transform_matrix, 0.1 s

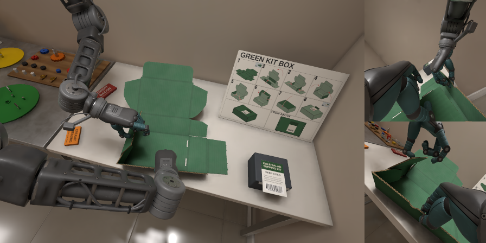R 528 -80 859, -5 18 -98, -27 94 19, 0, tips 15 37 124, 22 50 126, 5 49 122, -12 46 121. L 430 -31 939, 43 3 -90, -90 -8 -43, 31, tips 16 -15 107, 16 -79 107, 6 -44 74, -10 -40 66. Base. Camera 617 -319 1455, -10 60 -79, 97 24 7
right matrix: -0.961 -0.271 -0.050 0.528 -0.276 0.944 0.181 -0.080 -0.002 0.188 -0.982 0.859; gripper: 0.000; thumb: 0.015 0.037 0.124; index: 0.022 0.050 0.126; middle: 0.005 0.049 0.122; ring: -0.012 0.046 0.121
left matrix: 0.082 -0.900 0.428 0.430 -0.997 -0.075 0.033 -0.031 0.003 -0.430 -0.903 0.939; gripper: 0.031; thumb: 0.016 -0.015 0.107; index: 0.016 -0.079 0.107; middle: 0.006 -0.044 0.074; ring: -0.010 -0.040 0.066
base: 0.000 0.000 0.000

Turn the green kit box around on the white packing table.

right matrix: -0.961 -0.273 -0.051 0.527 -0.277 0.945 0.174 -0.080 0.001 0.181 -0.983 0.857; thumb: 0.017 0.063 0.113; index: 0.018 0.029 0.115; middle: 0.005 0.048 0.122; ring: -0.011 0.043 0.120
left matrix: 0.083 -0.899 0.429 0.462 -0.997 -0.076 0.033 -0.021 0.004 -0.431 -0.903 0.917; gripper: 0.030; middle: 0.006 -0.043 0.075; ring: -0.009 -0.040 0.066
